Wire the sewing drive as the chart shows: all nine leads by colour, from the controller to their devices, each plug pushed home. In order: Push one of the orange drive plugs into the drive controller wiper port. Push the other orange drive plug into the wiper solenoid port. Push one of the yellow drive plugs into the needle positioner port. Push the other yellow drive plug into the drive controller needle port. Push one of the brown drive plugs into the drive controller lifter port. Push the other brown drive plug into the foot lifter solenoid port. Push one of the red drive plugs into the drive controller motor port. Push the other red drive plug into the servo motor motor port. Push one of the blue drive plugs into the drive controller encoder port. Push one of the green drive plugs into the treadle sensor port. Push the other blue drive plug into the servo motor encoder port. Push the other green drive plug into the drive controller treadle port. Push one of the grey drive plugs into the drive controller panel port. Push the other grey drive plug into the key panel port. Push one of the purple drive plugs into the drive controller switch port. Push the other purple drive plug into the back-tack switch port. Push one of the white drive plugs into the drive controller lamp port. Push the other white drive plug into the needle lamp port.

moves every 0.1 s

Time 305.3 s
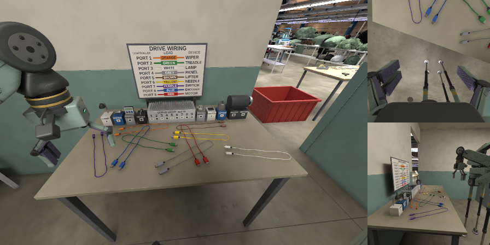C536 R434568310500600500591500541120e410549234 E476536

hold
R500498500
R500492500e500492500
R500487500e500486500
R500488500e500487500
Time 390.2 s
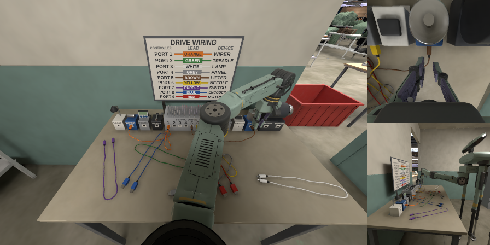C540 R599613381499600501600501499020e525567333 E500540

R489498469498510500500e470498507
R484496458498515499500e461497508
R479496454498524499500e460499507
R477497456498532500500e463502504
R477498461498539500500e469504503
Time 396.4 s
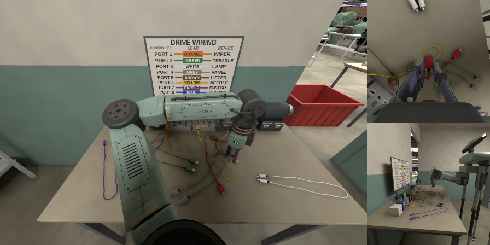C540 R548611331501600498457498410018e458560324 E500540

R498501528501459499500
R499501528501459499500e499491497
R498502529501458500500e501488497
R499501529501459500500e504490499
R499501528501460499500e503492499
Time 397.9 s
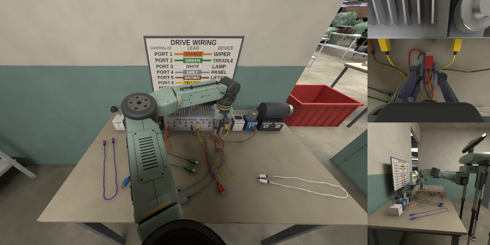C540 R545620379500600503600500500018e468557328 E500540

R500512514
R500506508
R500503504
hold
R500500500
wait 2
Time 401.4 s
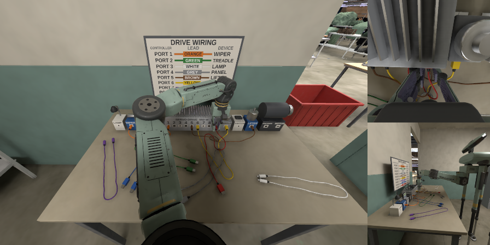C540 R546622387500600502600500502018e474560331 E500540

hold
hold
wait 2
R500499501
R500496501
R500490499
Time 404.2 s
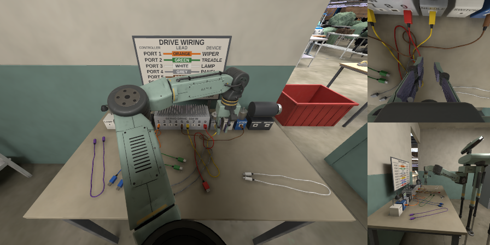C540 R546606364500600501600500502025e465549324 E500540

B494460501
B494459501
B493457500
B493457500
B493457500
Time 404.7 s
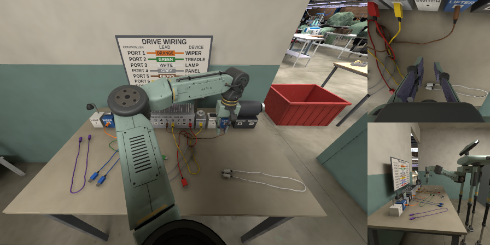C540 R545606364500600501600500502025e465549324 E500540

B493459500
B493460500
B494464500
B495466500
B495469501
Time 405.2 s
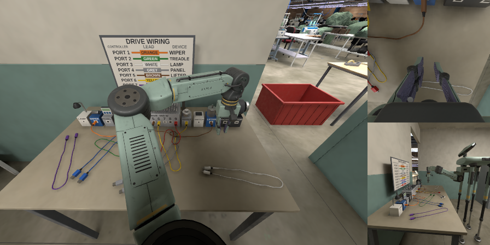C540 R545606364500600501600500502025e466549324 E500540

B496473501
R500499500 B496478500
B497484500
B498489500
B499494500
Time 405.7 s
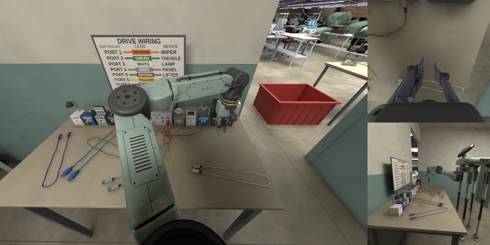C540 R545606365500600501600500502025e465549324 E500540

hold
hold
R499500499500501500531
R495500497500506500500
R489501494500513500500
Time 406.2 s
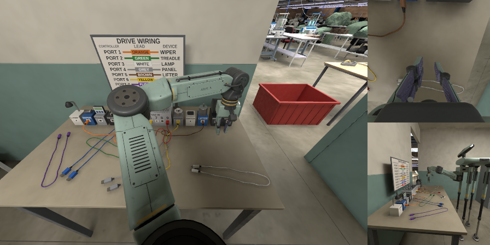C540 R545606364500600501600500501027e464549324 E500540

R481502490500522500500
R474502487500529500500e474508489
R469502484500535500500e469509485
R466503482499539500500e467512483
R465503481499540501500e468515482
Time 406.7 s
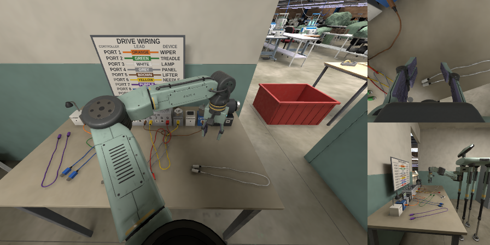C540 R531607357501600501584500446056e449554317 E500540

R465503481499541501500e468516480
R465503481499541500500e469516478
R465503482499540500500
R465503481500541501500
R465503482500540501500e474503470
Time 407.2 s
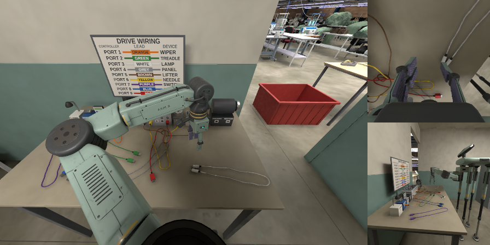C540 R514608347501600501532500405056e433564305 E500540

R465503482499540501500e475499467
R465502481499541501500e475499464
R465503481500542500500e478502463
R465503481500541501500e479505463
R464503481499541501500e480503460
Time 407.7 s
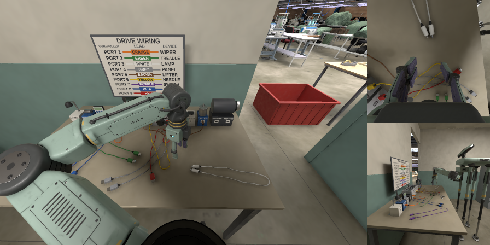C540 R493610336501600501451501413056e419565285 E500540

R465503482499540501500e484501461
R463504481500541501500e485499455
R463506480500539500500e486508455
R465511481500530500500e489512457
R469516484500521500500e493506460
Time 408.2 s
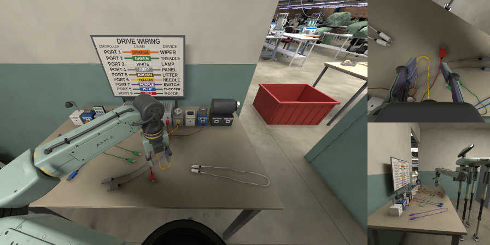C540 R474613326501600501407501463056e412568262 E500540

R475517487499512501500e496500468
R483513491499505501500
R491508495
R495504498
hold
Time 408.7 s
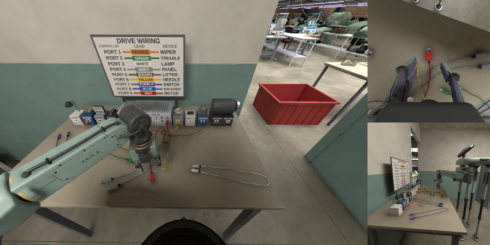C540 R466619322500600500404500474056e410570251 E500540

R500501500
hold
hold
hold
R500505501499498500477
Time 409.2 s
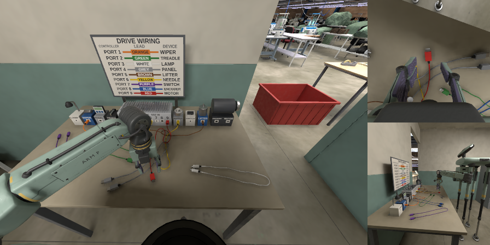C540 R465619322500600500404500473056e410570251 E500540

R500510501498495499500
R500516501498494499500
R500520501499495499500
R500520501499497500500e499507501
R500515500e499505500
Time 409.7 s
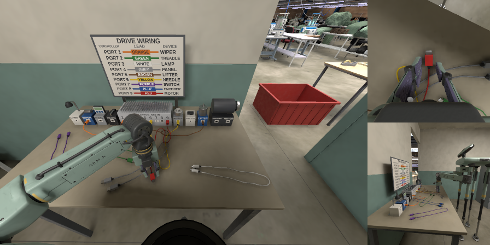C540 R465629322501600497406500466033e410574252 E500540

R500509500e500504501
R500505500e500503500
Re500501500
hold
hold
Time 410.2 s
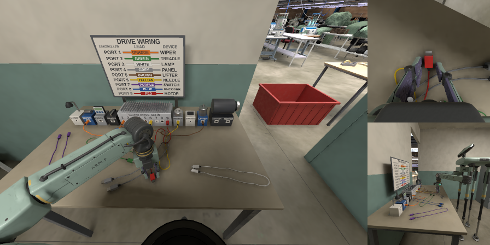C540 R465631322501600497406500466033e410575253 E500540

hold
R500500500500500500467
hold
hold
hold
hold
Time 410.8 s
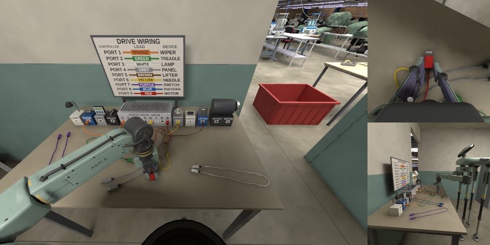C540 R465631322501600497406500466019e410575253 E500540

hold
hold
hold
hold
hold
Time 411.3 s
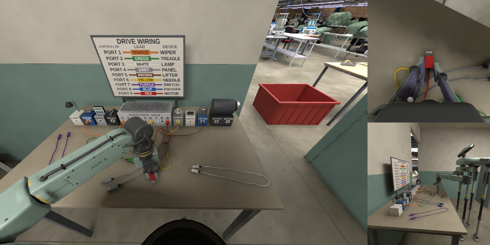C540 R465631322501600497406500466018e410575253 E500540

R501491500501499500500
R503480502502499500500
R511470507503496501500e503479510
R521465512502491501500
R533466519501484500500
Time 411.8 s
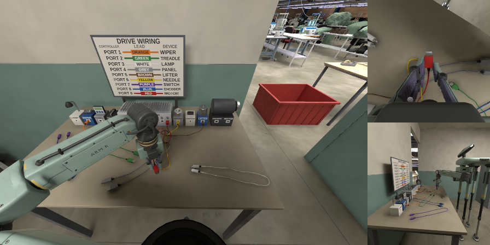C540 R472617326500600500410500456018e411568257 E500540

R541472524500477500500e515469548
R546483527499470500500e520466551
R546493527500466499500e523473548
R544499526500464499500e524478543
R545500526500462499500e526489546
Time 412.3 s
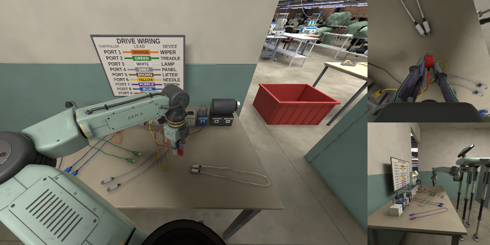C540 R493611339500600499443499418018e422552283 E500540

R545501526501462499500e526500546
R544502526501463499500e528499542
R543501526501463499500e530503541
R544501525501462499500e533503539
R545501526500462499500
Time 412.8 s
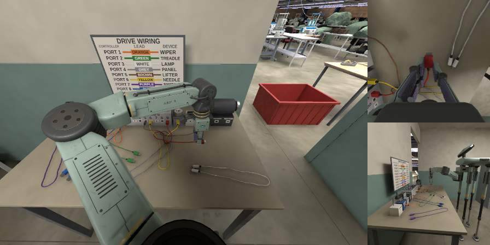C540 R520612354501600500517500401018e439552306 E500540

R545501527501462499500e537505535
R544501526501463499500
R544502525501462499500
R545501526501462499500
R545500526501462499500e545494520
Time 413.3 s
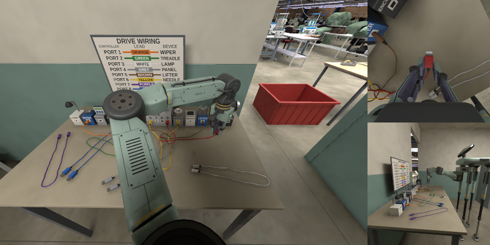C540 R544612368502600501576500435018e461552323 E500540

R543500526502463499500e544501519
R543501526502463500500e545510519
R542505528501464500500e548511517
R539510531501467499500e548509513
R525516531501478499500
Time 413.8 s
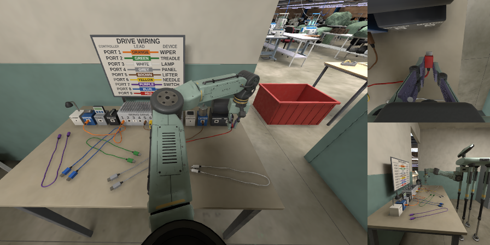C540 R564614381500600503599500489018e487555333 E500540

R511522528501489500500
R502520522
R500513516
R499507509
R499503505
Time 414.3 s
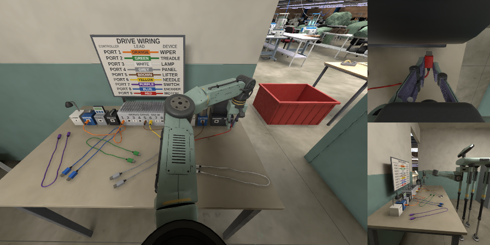C540 R568622392500600503600500499018e496561335 E500540

hold
hold
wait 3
R500501501500499500500
R500502503500498500500
R500502504500498500500
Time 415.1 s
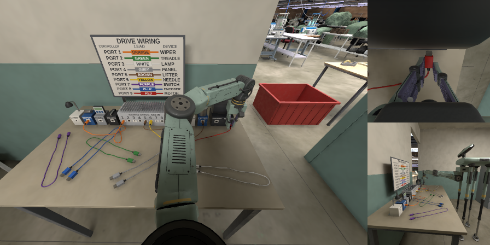C540 R567622393500600503600500500018e496562335 E500540

R500501505
R500500505
R500500506
R500499506
R500500506
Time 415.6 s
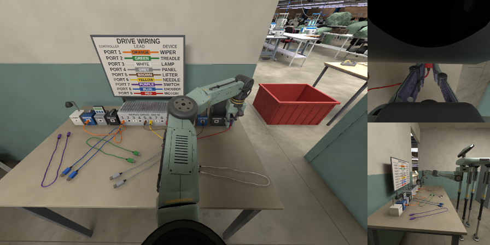C540 R567623395500600503600500501018e498563336 E500540

R500500507
R500500509
R500500511
R500500512
R500501513
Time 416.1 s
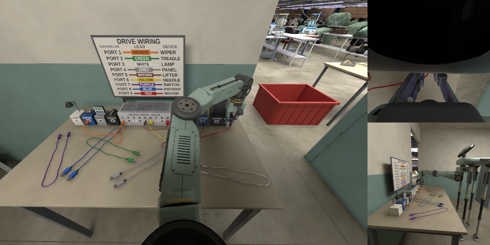C539 R568622397499600500600501501018e501564336 E500540

R500501515
R500501514
R500502501500500500500
hold
hold
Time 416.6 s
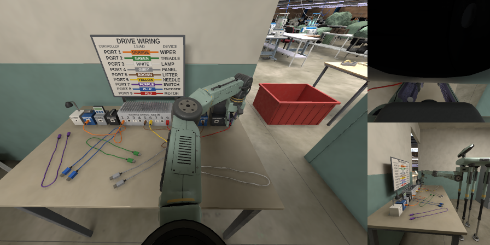C540 R568623397499600500600501501018e502564336 E500540

R500501501
hold
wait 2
R500501500
R500501499
R500501498
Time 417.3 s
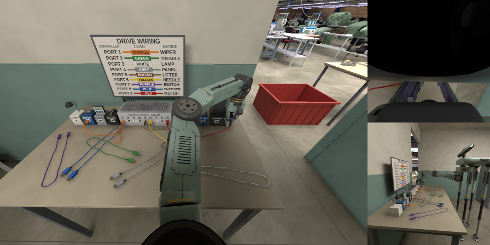C540 R568623397499600501600501501018e502564336 E500540

hold
hold
R500501499499500500510
R500501500499500500507
hold
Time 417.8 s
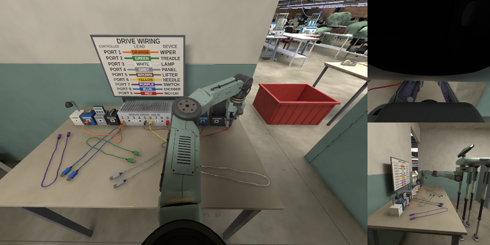C540 R568623397499600501600501501021e501565336 E500540

R500500500
R500497500
R500493500
R500487498
R500482496
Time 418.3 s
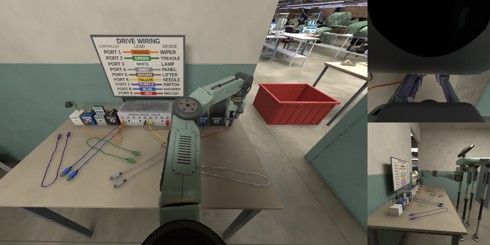C540 R568621397499600500600501501025e502564336 E500540

R500479492
R500481490e495486497
R500489493
R500496497
hold
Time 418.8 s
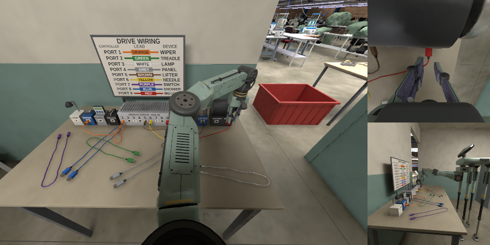C540 R568613394499600501600501501025e500559334 E500540

hold
R493500495500498500531
R485499488499496500500
R473498481499494500500
R465498474499492500500
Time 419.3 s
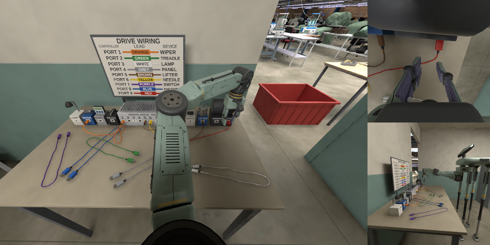C540 R559612388499600500600501508040e490557334 E500540

R458497469499490500500e446488486
R453497466498488500500e444486481
R450497468498485500500e446489478
R447498471498482500500e448490474
R446499477498478500500e452493472
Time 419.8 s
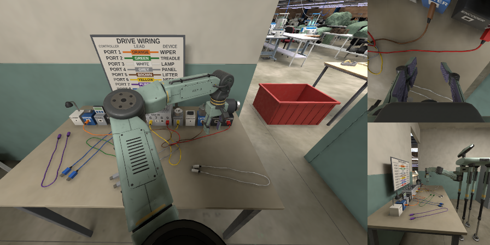C540 R533611371500600499594501535056e461551323 E500540

R445499481499474501500e453505473
R445499483499472501500
R444500483499472501500
R444499483499472501500
R445499484500472501500e466494461
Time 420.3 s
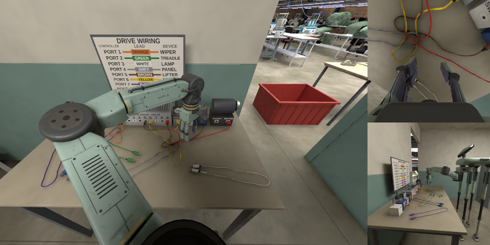C540 R504610362500600498565502576056e438552306 E500540

R444499485500472501500e469492458
R444499484499472501500e472496459
R446500483499473501500e472510462
R445500483500472501500e474512460
R444500484500472501500e479505459
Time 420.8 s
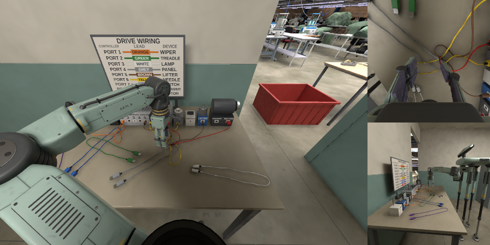C540 R474610353500600499518502598056e422553283 E500540

R446499484499473501500e485498460
R445499484500472501500e488496460
R444499484500472501500e490497461
R444499484500472501500e493496463
R445500484500472501500e495498466
